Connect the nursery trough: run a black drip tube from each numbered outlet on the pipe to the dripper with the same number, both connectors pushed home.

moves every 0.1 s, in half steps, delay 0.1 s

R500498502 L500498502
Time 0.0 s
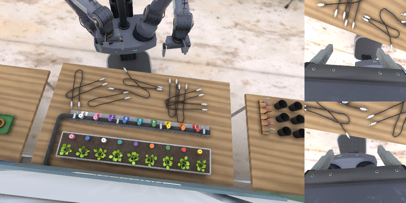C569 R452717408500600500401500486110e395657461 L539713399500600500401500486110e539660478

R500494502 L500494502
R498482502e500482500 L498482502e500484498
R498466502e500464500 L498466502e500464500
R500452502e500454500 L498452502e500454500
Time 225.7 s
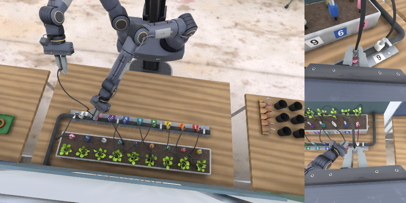C569 R405691357498579438400500503010e432636467 L422769323452561436420500560011e490691413

L507514507
L511524509503500496500
L513538510505500493500
L517552510507500493500
L520562512511500491500
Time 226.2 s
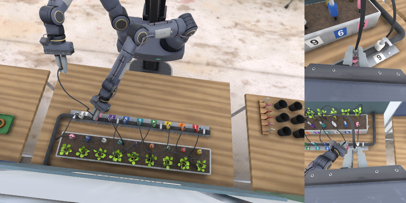C569 R405690357498579438400500503010e432636467 L422769323452560436420500560011e489691413

L520560512
L520552512511498491500
L513534509509498493500
L509516507507500495500
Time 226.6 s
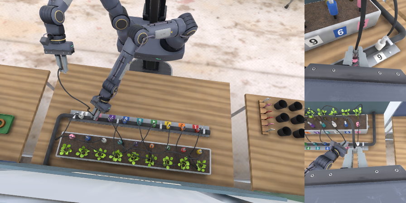C569 R405691357498579438400500503010e432636467 L422771323452559435420500560011e489692413

L507512507
L507510507
R502496504
L507510507504500498500
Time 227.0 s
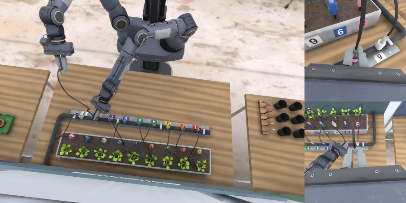C569 R405691357498579438400500503010e432636467 L422771323452560436420500560011e490692413

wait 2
L505502505502500500500
L502496504500500500513
L502496502
hold
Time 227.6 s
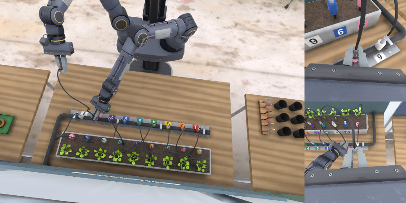C569 R405691357498579438400500503010e432636467 L422771323452560436420500560011e490692413

hold
hold
hold
L507494505
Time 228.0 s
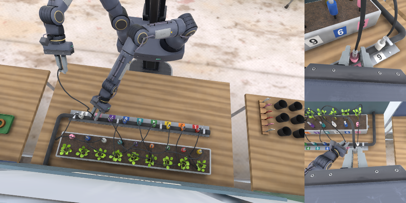C569 R405690357498579438400500503010e433636467 L422770323452560436420500560024e490691413

L524482517
L546466531
L579456541
R504498500 L604456546502502500500
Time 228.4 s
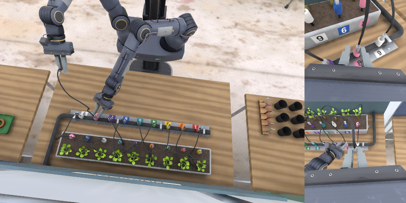C569 R405691357498579438400500503010e432636467 L429766327452560436420500560024e493683413

R500502482500502500500 L622458544504508500500e623392451
R497506462500506500500 L626462539506514499500
R495514440498510500500e421536463 L627466533508516497500
R493524428496512502500 L629466533510516497503
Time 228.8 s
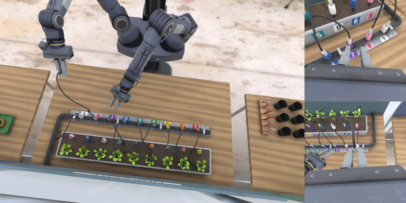C569 R405692351497579439400500506010e426638465 L454757336448562441424499565024e516661405

R493534424494512503500 L629470533510518499500
R495538426494512503500 L628474529508518499505
R496540432494514503500 L628474525508516497500
R495542440494512503500 L620476524508516497508
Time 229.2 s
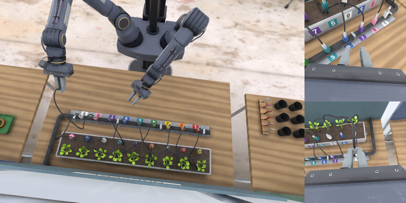C569 R403700334490577437401500515010e412647452 L482751343443566452433496574024e552651398

R494542446496510502500 L611480521506516499500
R494540452496510500500 L603482516504514500500
R497540454496510500500 L603484516504512500504
R495540456496510502500 L603484518506512499500e628536543
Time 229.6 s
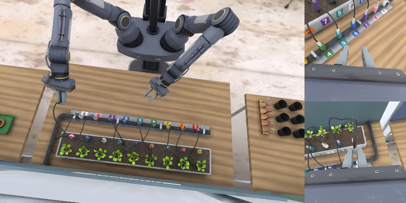C569 R401709322485575436403499523010e409652439 L504746347439569461441493581036e586653402

R495546454496510502500 L609482517504514500504e612532557
R494554450494512501500 L615482521504516500500e599528571
R496560448494512501500 L623482522502514500503
R496562450496510502500e503542439 L627480521500512498500
